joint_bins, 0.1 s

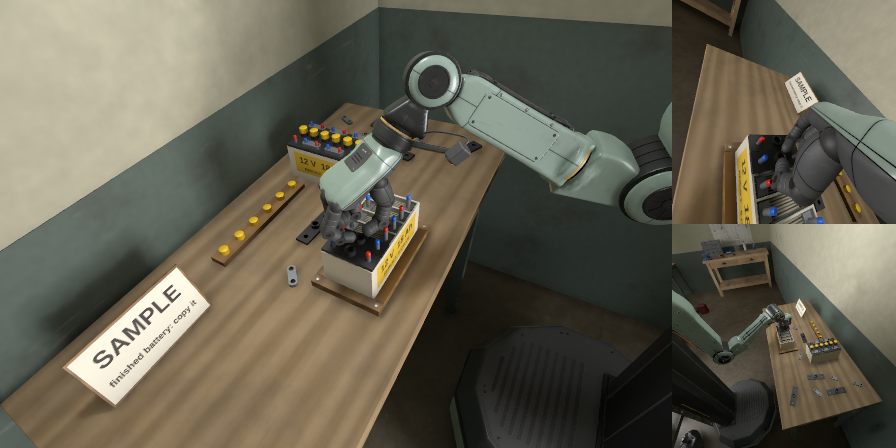R joints -15 3 116 23 -87 -31, 501 217 94, 0 4 -100, 62 79 3, 4, tips 23 38 129, 24 69 131, 8 53 79, -14 51 70. Torso joints 678. Base. Camera 279 571 539, 42 -58 -70, -85 -52 -9

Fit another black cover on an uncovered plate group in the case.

129 129 128 129 127 128 12 128 128 128 128 128 128 128 128 128 128 127 129 128 128 128 128
